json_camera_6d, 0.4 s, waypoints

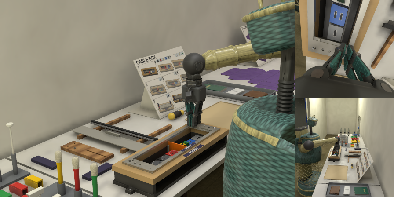R 184 88 1709, 3 95 30, -78 -16 61, 7. Base. Camera 698, -2 -95 -30
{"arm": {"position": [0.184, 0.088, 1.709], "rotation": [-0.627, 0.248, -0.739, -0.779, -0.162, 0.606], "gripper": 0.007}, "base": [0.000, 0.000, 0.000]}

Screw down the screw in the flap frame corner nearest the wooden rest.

{"arm": {"position": [0.184, 0.087, 1.709], "rotation": [-0.620, 0.250, -0.744, -0.784, -0.160, 0.599], "gripper": 0.018}, "base": [0.000, 0.000, 0.000]}
